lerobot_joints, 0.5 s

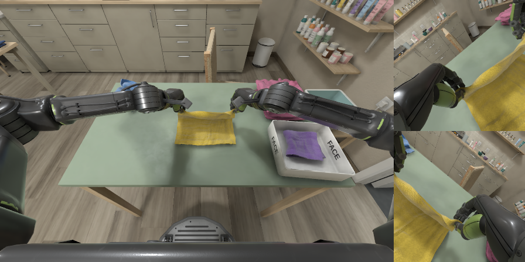R joints 77 53 -84 113 42 -55 63, 539 -155 95, 18 14 -97, 96 20 20, 2, tips 14 42 122, 22 58 125, 5 59 126, -12 52 122, -27 54 110. L joints 84 39 -93 110 39 -58 74, 540 63 92, 17 -15 -97, -95 23 -21, 0, tips 17 -44 121, 22 -60 126, 4 -57 125, -12 -53 122, -28 -55 109. Torso joints 359. Base. Head 0 52. Camera 98 -1 521, 62 0 -79, 0 -100 0
{"right_j1.pos": 76.7, "right_j2.pos": 53.0, "right_j3.pos": -84.0, "right_j4.pos": 113.4, "right_j5.pos": 42.3, "right_j6.pos": -55.2, "right_j7.pos": 62.8, "right_grip.pos": 2, "right_thumb_x.pos": 14.1, "right_thumb_y.pos": 42.2, "right_thumb_z.pos": 122.0, "right_index_x.pos": 21.6, "right_index_y.pos": 58.4, "right_index_z.pos": 125.4, "right_middle_x.pos": 4.7, "right_middle_y.pos": 59.2, "right_middle_z.pos": 125.6, "right_ring_x.pos": -12.3, "right_ring_y.pos": 52.3, "right_ring_z.pos": 121.5, "right_little_x.pos": -27.3, "right_little_y.pos": 54.3, "right_little_z.pos": 109.6, "left_j1.pos": 83.6, "left_j2.pos": 38.8, "left_j3.pos": -93.1, "left_j4.pos": 110.1, "left_j5.pos": 38.6, "left_j6.pos": -58.3, "left_j7.pos": 74.4, "left_grip.pos": 0, "left_thumb_x.pos": 17.1, "left_thumb_y.pos": -44.5, "left_thumb_z.pos": 121.5, "left_index_x.pos": 22.1, "left_index_y.pos": -59.8, "left_index_z.pos": 125.6, "left_middle_x.pos": 4.3, "left_middle_y.pos": -57.3, "left_middle_z.pos": 124.9, "left_ring_x.pos": -12.2, "left_ring_y.pos": -52.9, "left_ring_z.pos": 122.0, "left_little_x.pos": -28.0, "left_little_y.pos": -55.3, "left_little_z.pos": 109.2, "t1.pos": 359.5, "forward.pos": 0.0, "left.pos": 0.0, "turn_left.pos": 0.0, "pan.pos": -0.1, "tilt.pos": 51.9}

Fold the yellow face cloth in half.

{"right_j1.pos": 71.1, "right_j2.pos": 56.8, "right_j3.pos": -84.3, "right_j4.pos": 123.4, "right_j5.pos": 34.2, "right_j6.pos": -58.2, "right_j7.pos": 69.7, "right_grip.pos": 0, "right_thumb_x.pos": 17.3, "right_thumb_y.pos": 57.1, "right_thumb_z.pos": 115.9, "right_index_x.pos": 20.2, "right_index_y.pos": 45.9, "right_index_z.pos": 120.6, "right_middle_x.pos": 4.5, "right_middle_y.pos": 53.3, "right_middle_z.pos": 123.1, "right_ring_x.pos": -12.3, "right_ring_y.pos": 52.2, "right_ring_z.pos": 121.5, "right_little_x.pos": -27.2, "right_little_y.pos": 54.2, "right_little_z.pos": 109.6, "left_j1.pos": 79.2, "left_j2.pos": 42.0, "left_j3.pos": -93.9, "left_j4.pos": 119.6, "left_j5.pos": 31.5, "left_j6.pos": -62.7, "left_j7.pos": 80.2, "left_grip.pos": 0, "left_thumb_x.pos": 17.2, "left_thumb_y.pos": -57.7, "left_thumb_z.pos": 115.6, "left_index_x.pos": 20.4, "left_index_y.pos": -46.8, "left_index_z.pos": 120.7, "left_middle_x.pos": 4.5, "left_middle_y.pos": -52.2, "left_middle_z.pos": 122.5, "left_ring_x.pos": -12.2, "left_ring_y.pos": -52.8, "left_ring_z.pos": 122.0, "left_little_x.pos": -27.9, "left_little_y.pos": -55.7, "left_little_z.pos": 109.2, "t1.pos": 359.3, "forward.pos": 0.0, "left.pos": 0.0, "turn_left.pos": 0.0, "pan.pos": -0.1, "tilt.pos": 51.9}
